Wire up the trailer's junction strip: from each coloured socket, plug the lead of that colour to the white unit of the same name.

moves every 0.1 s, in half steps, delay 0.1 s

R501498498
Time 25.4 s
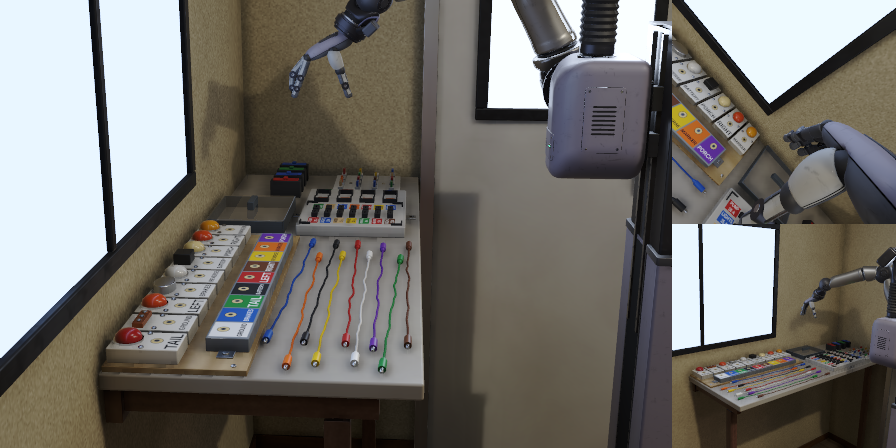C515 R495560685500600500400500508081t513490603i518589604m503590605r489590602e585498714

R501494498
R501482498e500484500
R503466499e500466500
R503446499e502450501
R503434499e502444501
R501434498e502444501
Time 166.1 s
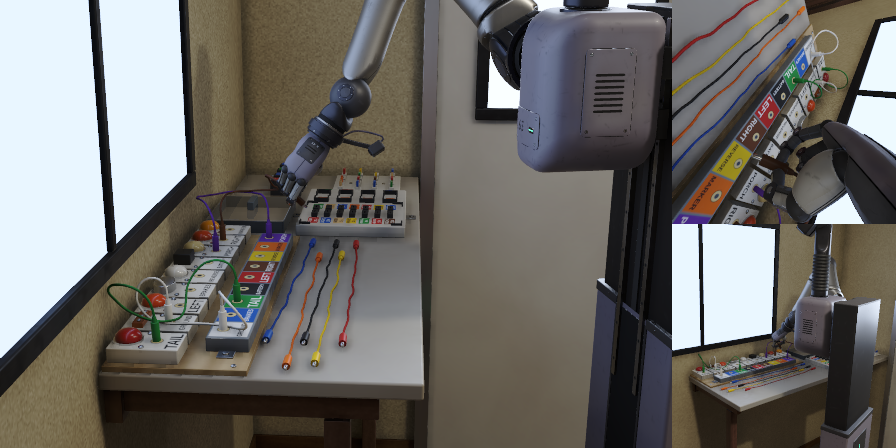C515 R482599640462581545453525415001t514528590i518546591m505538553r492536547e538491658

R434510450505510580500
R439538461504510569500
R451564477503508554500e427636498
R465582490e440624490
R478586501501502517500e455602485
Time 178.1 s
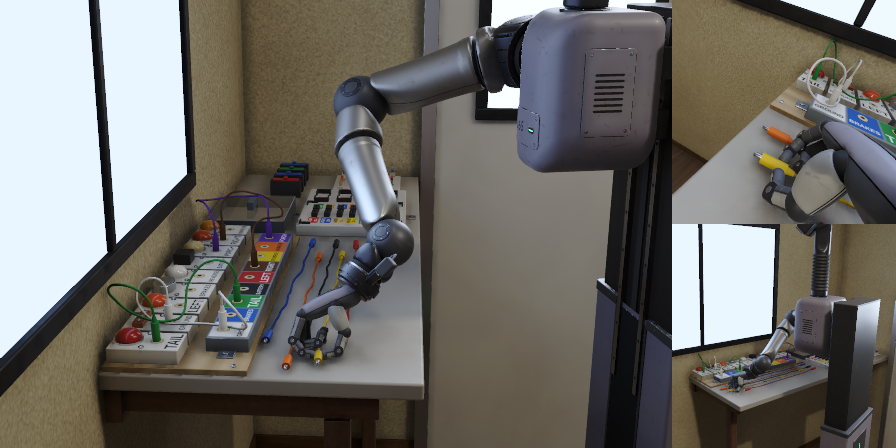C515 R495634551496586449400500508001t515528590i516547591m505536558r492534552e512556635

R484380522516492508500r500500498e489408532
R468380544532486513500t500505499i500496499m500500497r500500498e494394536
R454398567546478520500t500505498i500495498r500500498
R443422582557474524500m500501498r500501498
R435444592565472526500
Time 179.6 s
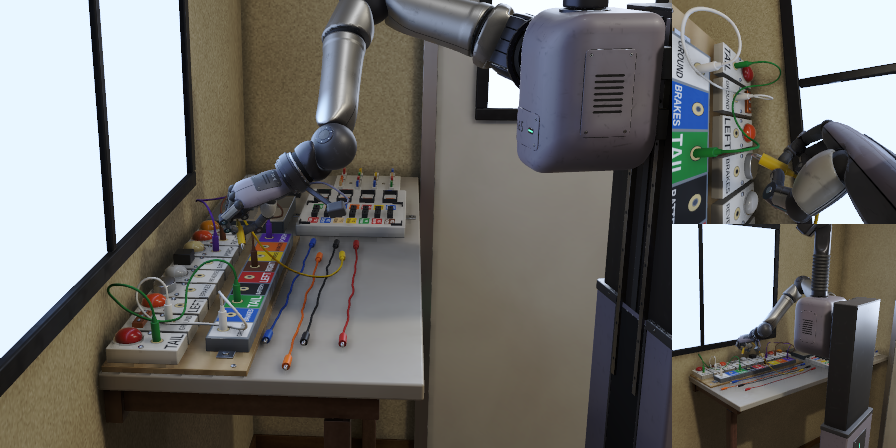C515 R462600597456583535418479447002t514528590i515547591m505537553r492536547e515515645

R430494595569470527500
R435514588561472525500
R447544571546478520500
R462568550530486512500
R475580530516492508500
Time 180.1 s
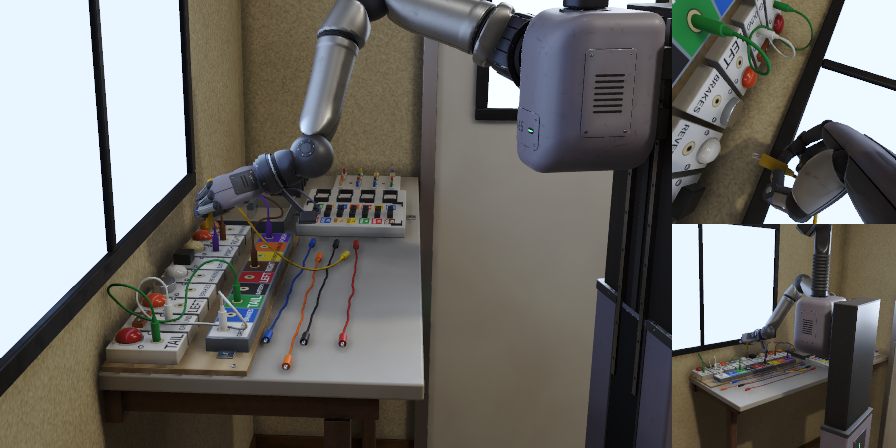C515 R449599614437556553431492428002t514528590i515547591m505537553r492536547e515514644

R485582518e480570485
R490576509e485566489
R494560504
hold
R500516500
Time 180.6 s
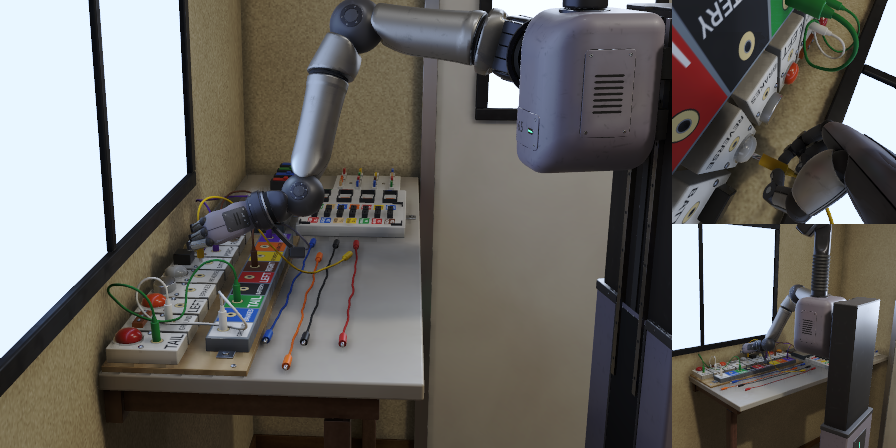C515 R444615620432547556435496424002t514528590i515547591m505537553r492536547e511527641

hold
hold
hold
R503498499
hold
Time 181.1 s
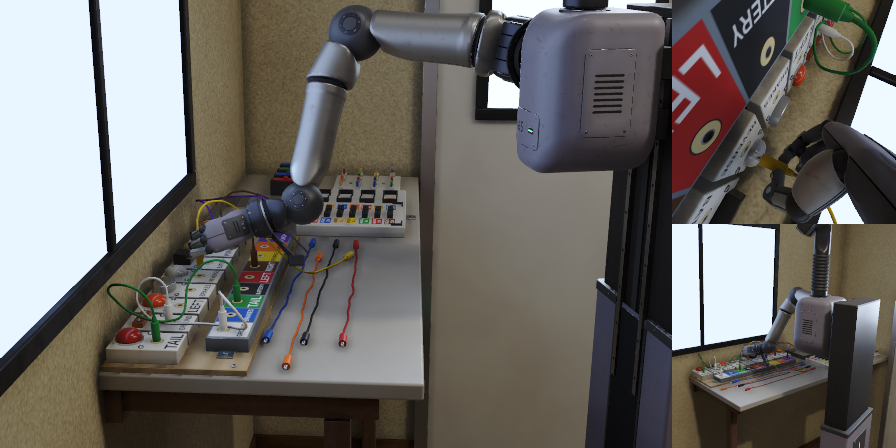C515 R443617620432547555435496424002t514528590i515547591m505537553r492536547e510529641

hold
R501502498494500504500
R500508500489500507500
R500512500
R498512499492500504500
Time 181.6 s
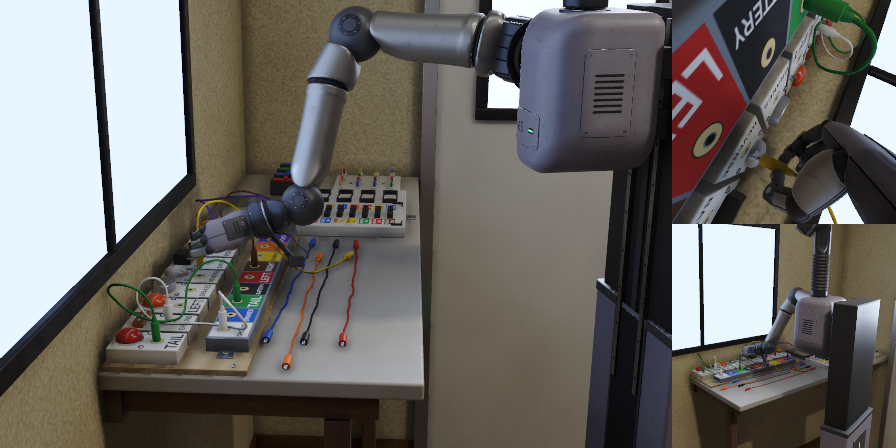C515 R443617620431548554435493424002t514528590i515547591m505537553r492536547e510530641

R501512498494500498500
R501510496494500494500
R503508499489498490500
R502506501482498483500
R502504501479496480500
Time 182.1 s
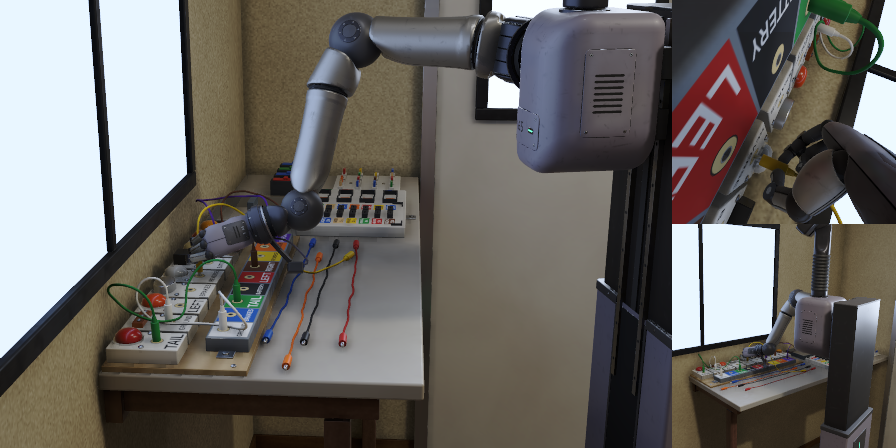C515 R443620620432551552435490424002t514528590i515547591m505537553r492536547e511532642

R502504501477496480500t501505499i501495497
R503502499484498484500t501506498i501494496
Rt501508497i501493496
Rt502509496i502492496
Rt502510496i502491496
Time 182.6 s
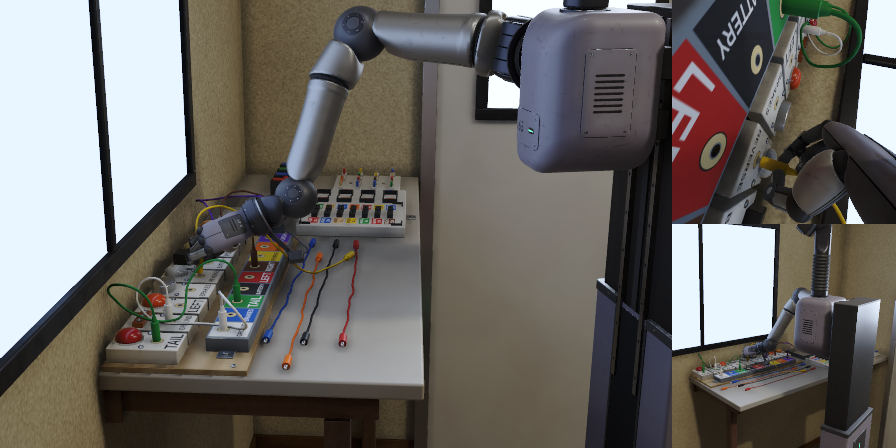C515 R443621620437565544435488425002t514528590i515547591m505537553r492536547e512530646

Rt502511495i502490495
hold
Ri500489494
R503502499
Rt503512494i501488493
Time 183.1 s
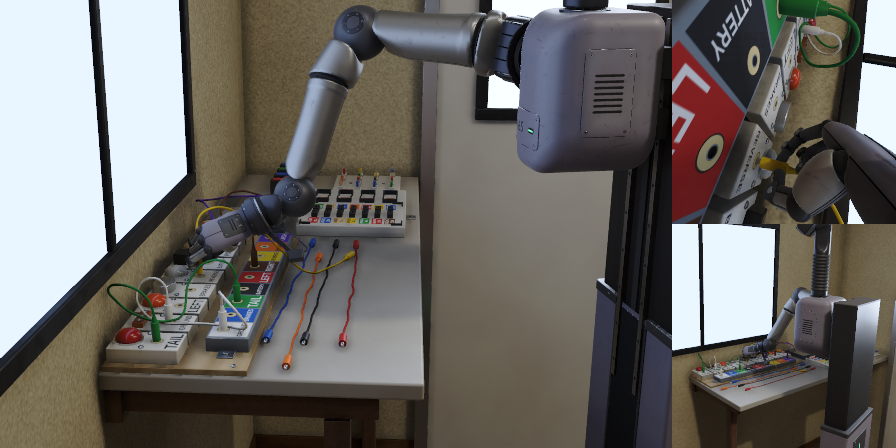C515 R443621620438565543435488425001t513529590i517547592m505537553r492536547e512529646

R503502499498500499500t504519489i504482487
R501506498496500501500t505524483i506478481
R502508501493500502500t505525483i506477481
R502512501
R502514501494500504500
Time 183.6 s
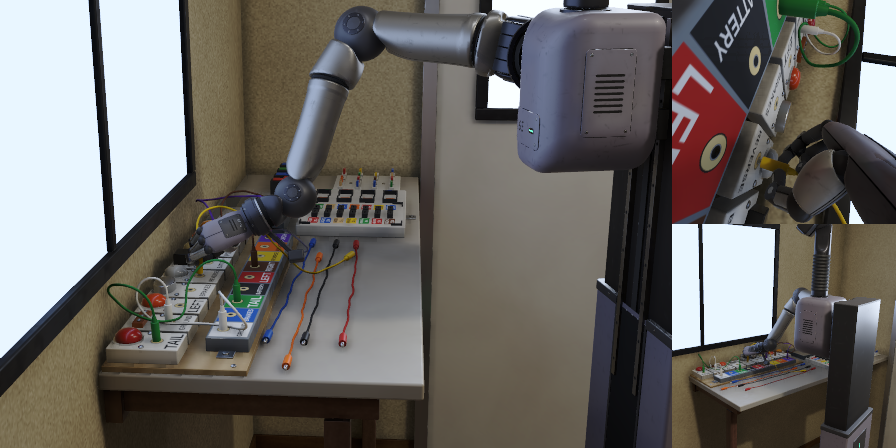C515 R443621620438566543435487425001t513529590i515547592m505537553r492536547e513530647

R502514501494500504500t506525482i506476480
R503512499494500504500
R504514499494500504500
R503514499
R503514499501500498500
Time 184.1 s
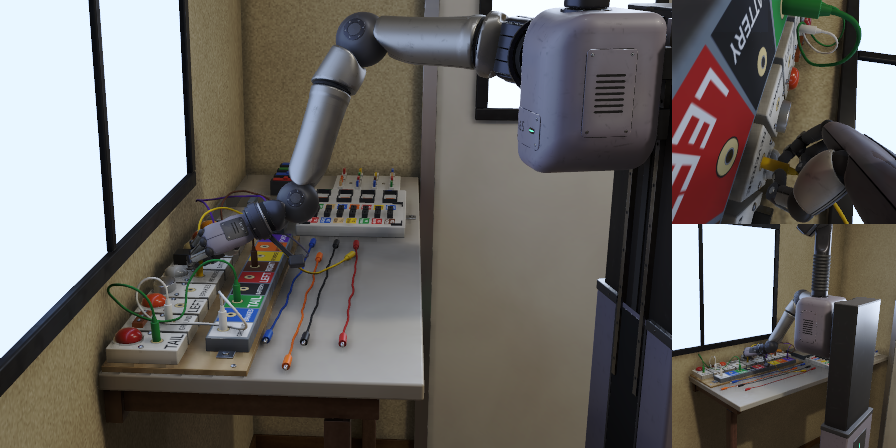C515 R444622620436565540436482426000t512530590i515547592m505537553r492536547e513533648

R501510498506500494500
R499506497510500491500
R499502496510500491500
R499500496509500492500e498488493
R499498496506500494500
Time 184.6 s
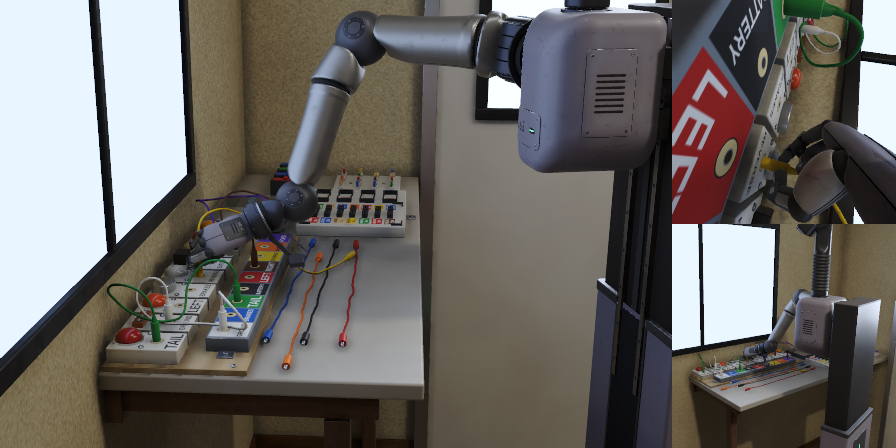C515 R444623620437566541435484425000t512530590i515548593m505537553r492536547e512531647

hold
hold
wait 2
Rt506524482
Rt505517490i504484488m500500502r500499502
Rt503503498i501499496m500500505r500499504
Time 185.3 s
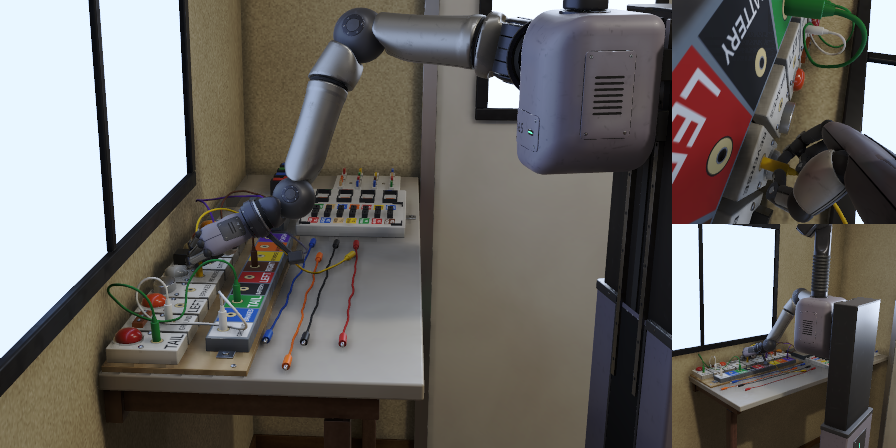C515 R443623620439567543435489425000t512530591i515547593m505537553r492536547e512530646

Rt502494500i499508499m500501506r500498508
Rt502493500i499509499m500500504r500499507
Rt502493500i499509500m500500502r500499506
Rt501496500i500504500m500500502r500500504
Rt500499500i500501500m500499503r500500503
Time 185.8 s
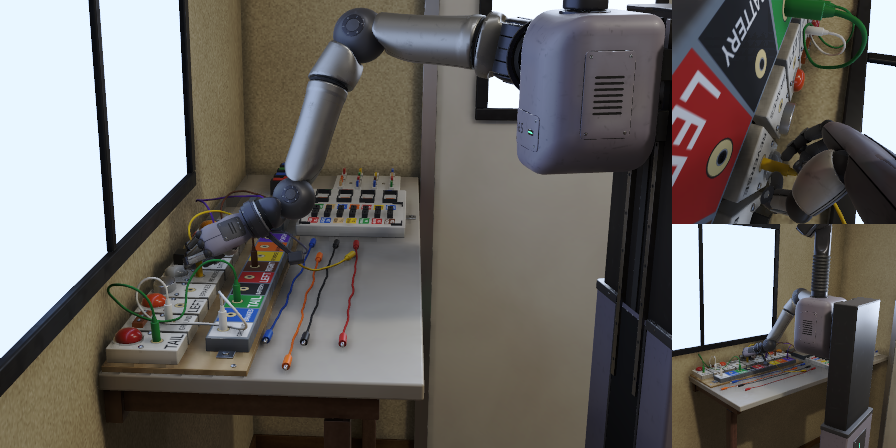C515 R443623620439567543435489425010t514524591i515555591m505537559r492534555e512530646

Rt500501500i500499500m500499503
hold
R506492496t500501500i500499500
R515472486r500501500
R527444475
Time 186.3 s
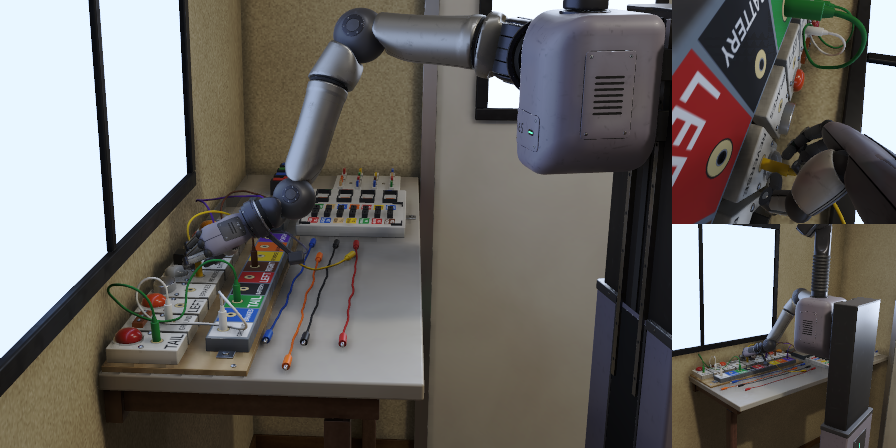C515 R444622620439566543435489425010t515523590i515556591m505536562r492533557e512530646

R539408467r500500499
R550390470502494494500r500500498e532404525
R562398491507478479500
R572424518510462463500
R577462541514450452500
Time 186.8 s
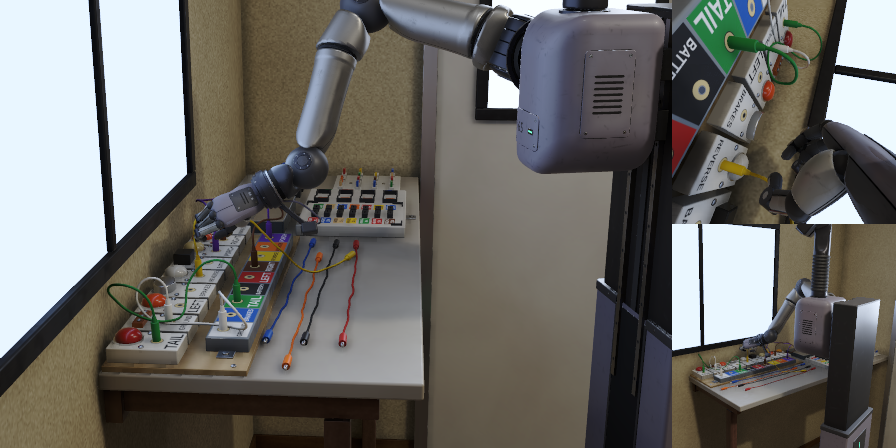C515 R451607615440568542437491423010t515524590i515556591m505536562r492534556e516516649

R577490553516444446500
R574508561517442443500
R573516565517440443500
R573518567516440440500
R573520567516440440500
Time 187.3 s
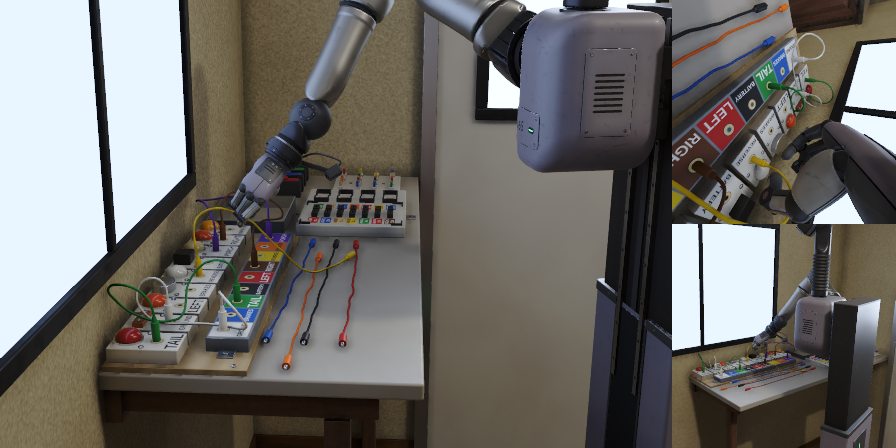C515 R465604624452582530470517406010t515524590i515556591m505536562r492534556e528504658

R573520567518440441500
R571520564517440443500
R571520564517440443500
R571520564518440441500
R571520564518440441500e465522473
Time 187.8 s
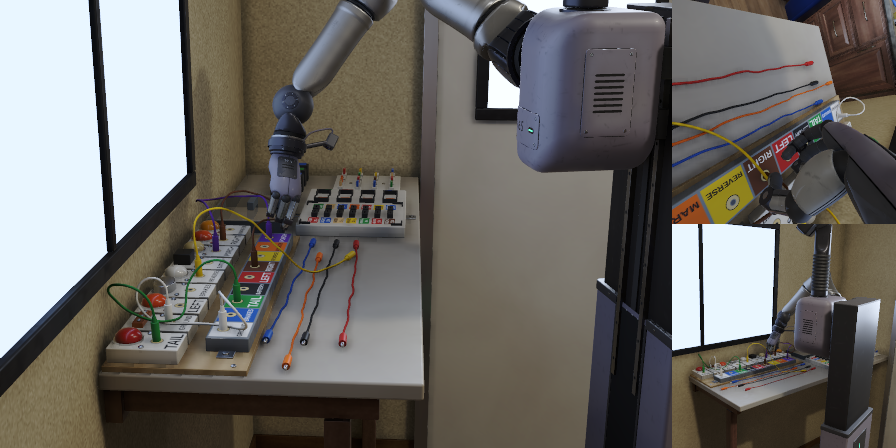C515 R479609637475594525518530406010t515524590i515556591m505536562r492534556e530505662

R571520564518440441500e459524465
R572518562517440443500
R572518562517440443500
R572520562517440443500
R572526562517442443500
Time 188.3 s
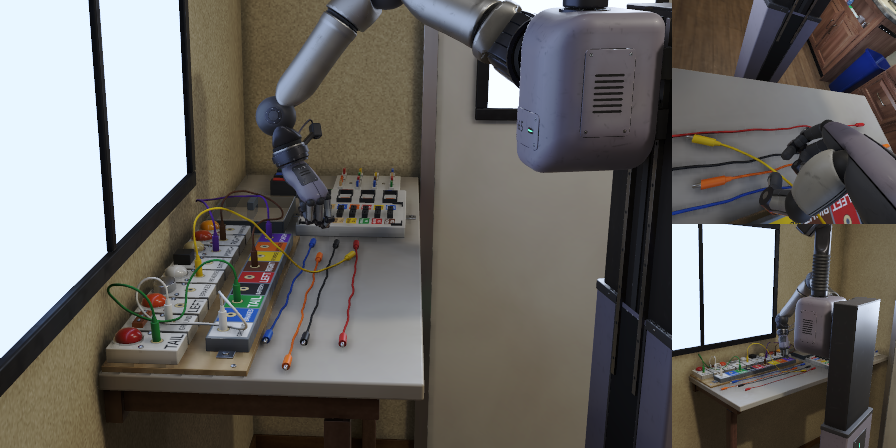C515 R494613650501595532564524427010t515524590i515556591m505536562r492534556e523510656

R569542559517444444500
R561558552515450450500
R543572536511464466500
R525570519506478481500
R513550506
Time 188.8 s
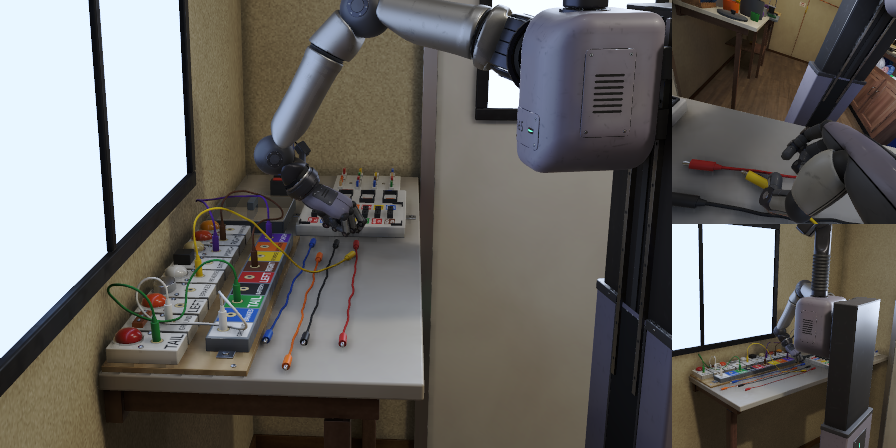C515 R506622662519587545590503457010t515524590i515556591m505536562r492534556e514522648

hold
hold
R503502499500500500500
hold
hold
